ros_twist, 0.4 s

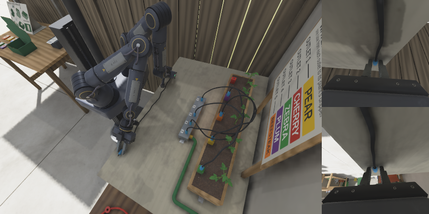R 296 -350 16, 1 -71 -70, 100 2 0, 25. L 292 289 16, 0 71 -70, -100 -1 0, 18. Base. Camera 679 -437 769, -35 46 -81, 87 48 -10

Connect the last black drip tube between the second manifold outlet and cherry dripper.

right_twist: {linear: {x: 0.002, y: 0.000, z: 0.001}, angular: {x: 0.00, y: 0.00, z: -0.01}}
right_gripper: {position: 0.000}
left_twist: {linear: {x: 0.000, y: -0.001, z: 0.001}, angular: {x: 0.00, y: 0.00, z: 0.00}}
left_gripper: {position: 0.000}
cmd_vel: {linear: {x: 0.000, y: 0.000}, angular: {z: 0.000}}
